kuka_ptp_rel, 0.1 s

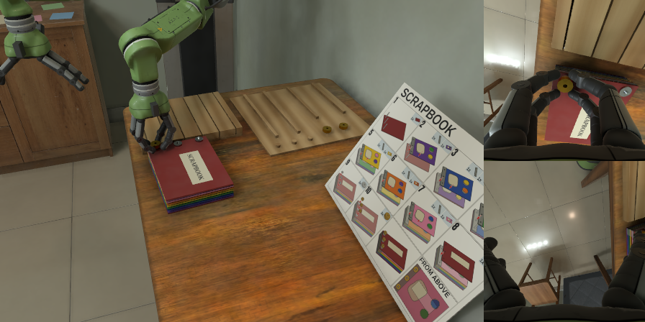R joints 12 0 77 28 48 -132 -58, 549 -300 197, 0 0 -100, -7 100 0, 126, tips 18 -100 127, 18 103 129, -18 101 129, -18 -103 128. L joints -25 27 35 23 32 -102 0, 574 -32 62, 0 0 -100, -54 84 0, 12, tips 19 14 147, 18 -14 146, -18 -14 147, -18 15 147. Torso joints 741. Base. Camera 1448 226 654, -81 -3 -59, -4 100 0

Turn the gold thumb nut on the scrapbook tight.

L: PTP_REL {A1 0.15, A2 0.85, A3 0.39, A4 -2.15, A5 -0.16, A6 0.90, A7 11.48}
L: GRIP(12.3)
